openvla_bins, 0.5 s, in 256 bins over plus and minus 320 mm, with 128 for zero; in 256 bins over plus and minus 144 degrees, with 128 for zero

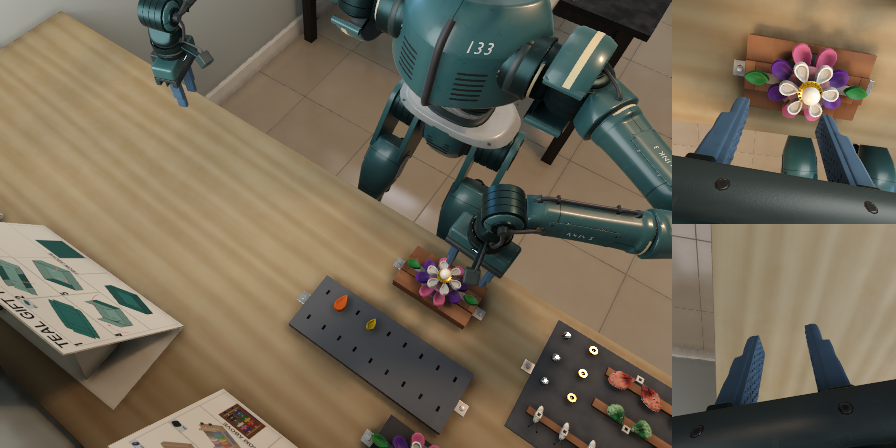R -335 -292 1090, -2 50 87, -24 84 -49, 37. L 244 82 896, -1 50 87, -76 -56 31, 59. Base. Camera 962, 1 -50 -87

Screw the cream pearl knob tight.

128 128 128 128 128 128 86 152 139 110 129 119 113 138 128 128 128
